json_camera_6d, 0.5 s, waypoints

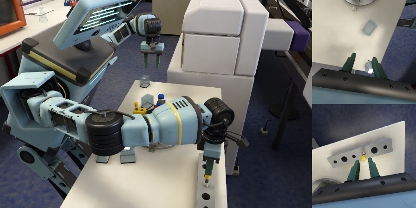R 170 204 830, -1 86 52, -24 50 -83, 25. L -20 -199 1354, -2 86 51, -98 -11 15, 48. Base. Camera 727, 1 -86 -52
{"right": {"position": [0.170, 0.204, 0.830], "rotation": [0.971, 0.132, -0.200, -0.239, 0.499, -0.833], "gripper": 0.025}, "left": {"position": [-0.020, -0.199, 1.354], "rotation": [-0.189, 0.501, -0.845, -0.982, -0.109, 0.154], "gripper": 0.048}, "base": [0.000, 0.000, 0.000]}

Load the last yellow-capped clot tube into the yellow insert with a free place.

{"right": {"position": [0.170, 0.236, 0.851], "rotation": [0.973, 0.129, -0.192, -0.231, 0.504, -0.832], "gripper": 0.025}, "left": {"position": [-0.020, -0.199, 1.354], "rotation": [-0.179, 0.512, -0.840, -0.984, -0.104, 0.146], "gripper": 0.048}, "base": [0.000, 0.000, 0.000]}
